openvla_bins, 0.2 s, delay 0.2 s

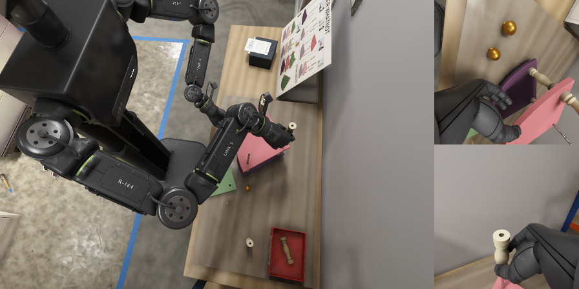R 231 -37 722, 56 -11 82, 60 74 -31, 8, tips 13 24 104, 13 52 105, 5 38 53, -8 36 47, -18 35 42. L 68 -83 890, 78 51 -36, -19 -36 -92, 35, tips 12 -15 104, 20 -63 106, 5 -63 105, -8 -34 55, -18 -33 50. Base. Camera 941, -8 -34 -94

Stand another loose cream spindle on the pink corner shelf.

129 134 145 128 128 128 0 128 128 128 128 128 128 128 128 128 128 128 128 128 128 128 128 128 128 128 128 128 112 128 128 128 128 128 128 128 128 128 128 128 128 128 128 128 128 128 128
